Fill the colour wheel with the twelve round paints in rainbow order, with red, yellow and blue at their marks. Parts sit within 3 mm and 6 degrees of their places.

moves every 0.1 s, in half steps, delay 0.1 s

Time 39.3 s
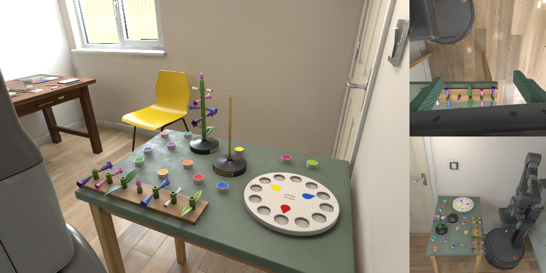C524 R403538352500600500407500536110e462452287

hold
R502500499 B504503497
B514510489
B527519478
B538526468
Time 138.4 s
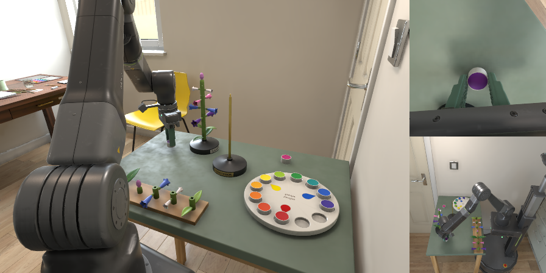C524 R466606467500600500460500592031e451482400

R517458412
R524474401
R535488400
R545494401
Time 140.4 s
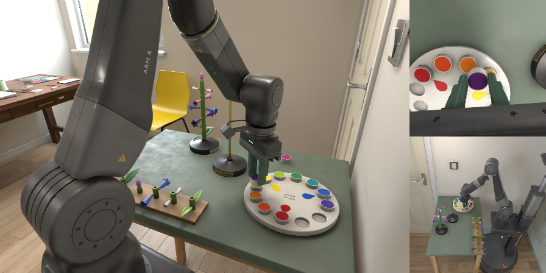C524 R536598388499600500460499592031e490465362

R587498439
R586500437
R577506437
R566512442
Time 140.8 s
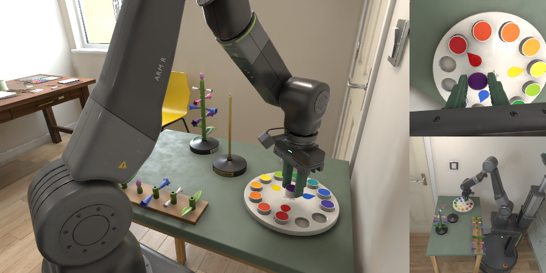C524 R555599376499600500460499592031e501468357

R547516457
R530518471
R513512486
hold
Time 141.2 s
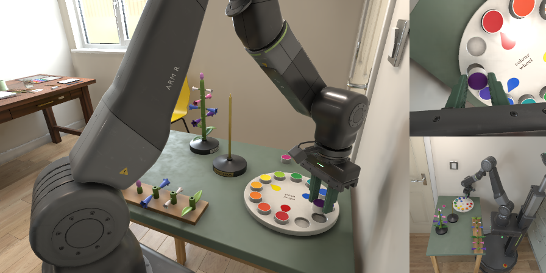C524 R565603368499600500460499592031e508472355

hold
hold
hold
hold
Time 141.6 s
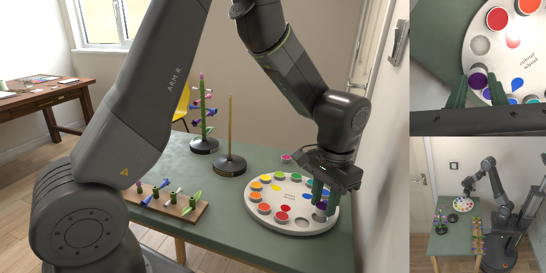C524 R565603367500600500460500592031e508472355

R495500503
hold
hold
hold
R497510499
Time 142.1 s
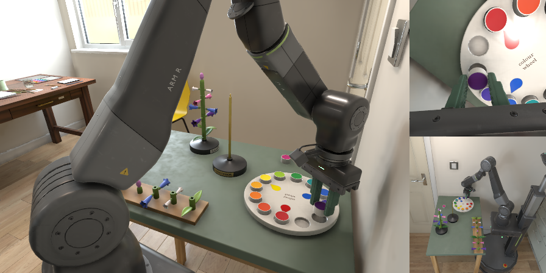C524 R564603368500600500460500592031e508472355

R497520499
R497522499
R498518501
R497514499
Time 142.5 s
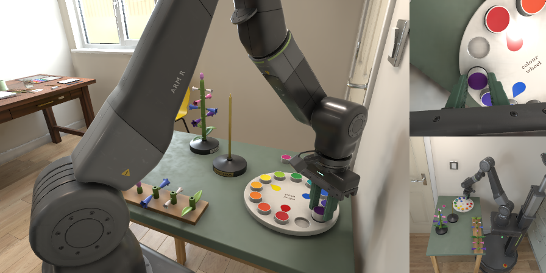C524 R564607368500600500460500592031e511474357

R497510499500500500513
hold
hold
hold
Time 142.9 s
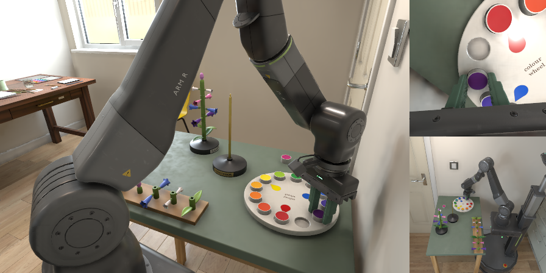C524 R564609368499600500460500592031e512475357

hold
hold
hold
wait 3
R499480503
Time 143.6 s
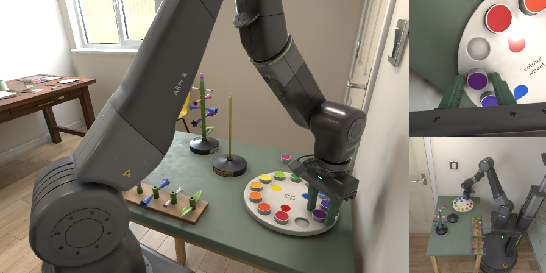C524 R564609368500600500460500592044e512475357

R500460512500500500506
R499452542
R499460574
R500474597
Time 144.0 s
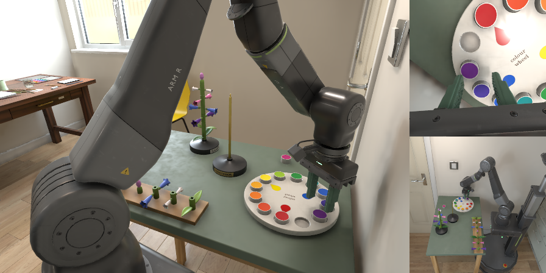C524 R565600376500600500460500592050e506472359

R501486606
R500494608
R501498610
R502500607
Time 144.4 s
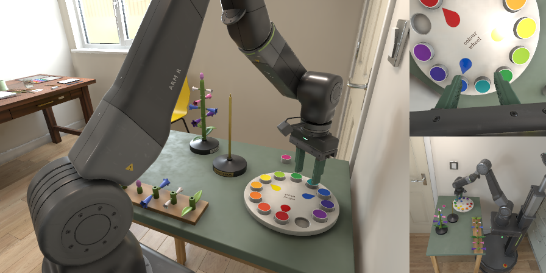C524 R565599399499600499460500592050e505476370

R502498607
R502498607
R502502607
R502510600
